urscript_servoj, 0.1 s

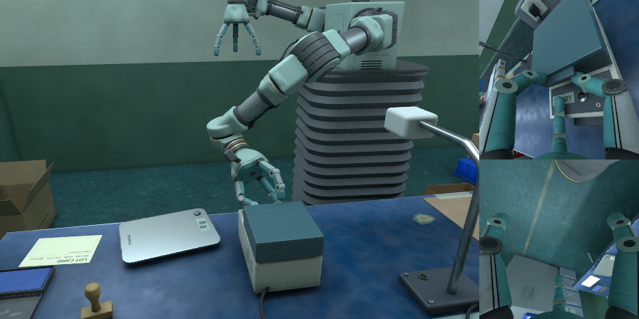R joints 106 11 -81 92 -118 126 129, 452 9 383, 0 0 -100, 0 100 0, 142, tips 0 -82 147, 71 41 147, -71 41 147. L joints 84 48 -130 71 -156 123 -1, 410 607 107, -42 77 -48, 90 32 -29, 43, tips 0 29 147, 26 -14 147, -26 -14 147. Torso joints 379. Camera 529 1293 497, -6 -92 -38, -100 7 -1
servoj([1.8543, 0.1982, -1.4143, 1.6093, -2.0590, 2.2020, 2.2541]) # right
rq_move(0) # right
set_thumb([0.000, -0.082, 0.147]) # right
set_index([0.071, 0.041, 0.147]) # right
set_middle([-0.071, 0.041, 0.147]) # right
servoj([1.4705, 0.8299, -2.2633, 1.2477, -2.7229, 2.1543, -0.0164]) # left
rq_move(178) # left
set_thumb([0.000, 0.029, 0.147]) # left
set_index([0.026, -0.014, 0.147]) # left
set_middle([-0.026, -0.014, 0.147]) # left
set_torso([0.379])

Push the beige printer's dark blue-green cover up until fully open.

servoj([1.8546, 0.1956, -1.4152, 1.6062, -2.0593, 2.2022, 2.2534]) # right
servoj([1.4453, 0.8417, -2.2485, 1.2942, -2.7982, 2.1635, 0.1649]) # left
rq_move(176) # left
set_thumb([0.000, 0.030, 0.147]) # left
set_index([0.026, -0.015, 0.147]) # left
set_middle([-0.026, -0.015, 0.147]) # left
